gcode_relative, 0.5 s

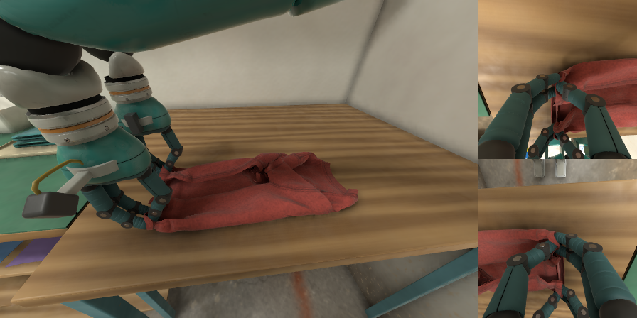R 358 134 35, 1 -7 -100, -7 99 -7, 0, tips 0 -9 145, 12 2 146, -12 3 146. L 479 144 37, 0 -7 -100, 7 -99 7, 0, tips 0 5 144, 12 -4 146, -12 -3 146. Base. Head -3 36. Camera 196 -5 255, 81 -4 -58, -5 -100 0

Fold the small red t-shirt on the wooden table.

T1 G91 G1 X1.6 Y-18.2 Z31.5 A3.1 B0.5 C0.0 S0.0
T2 G91 G1 X2.3 Y-17.6 Z30.9 A3.3 B0.2 C0.0 S0.2
